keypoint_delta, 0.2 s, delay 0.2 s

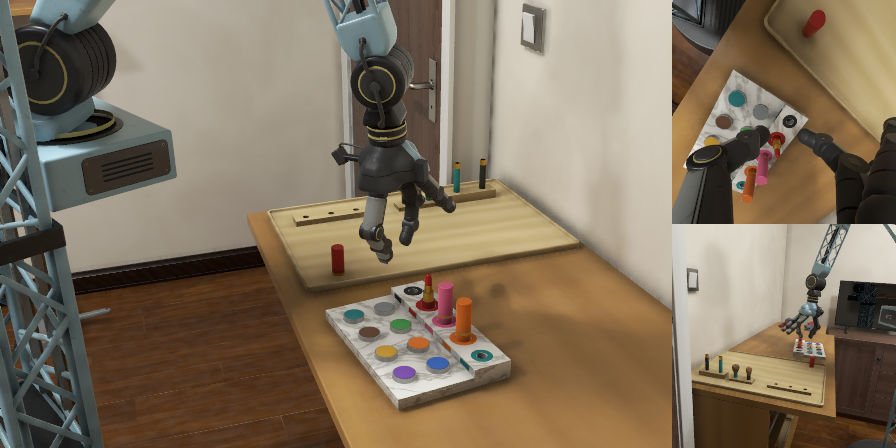R 75 561 1186, 6 100 7, 59 -9 80, 36, tips 0 -31 175, 30 124 157, 0 29 178, -30 125 157. Camera 690, -2 41 91, 100 4 0

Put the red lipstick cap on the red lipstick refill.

R439511584506498513490500490t500504499i500499500m500494499r500499500
